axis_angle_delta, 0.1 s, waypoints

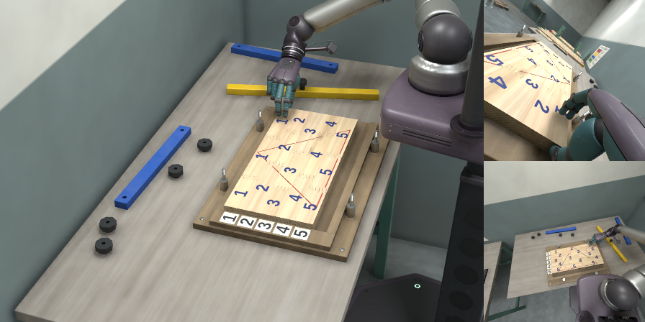R 461 -14 46, -6 33 -94, -16 93 34, 51, tips 13 13 124, 24 79 125, 6 79 125, -10 40 66, -22 39 59. Base. Camera -317 1562 1148, 41 -70 -59, -87 -49 -2

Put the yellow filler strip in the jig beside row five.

position: 0.1 -0.9 0.8; rotation: 0.90 -0.16 0.40 0.1; gripper: 0.3; thumb: 0.5 3.6 -1.0; index: -0.2 -1.7 -0.3; middle: 0.0 -1.6 -0.4; ring: 0.0 0.0 -0.2; little: 0.1 0.1 -0.2
base: 0.0 0.0 0.0
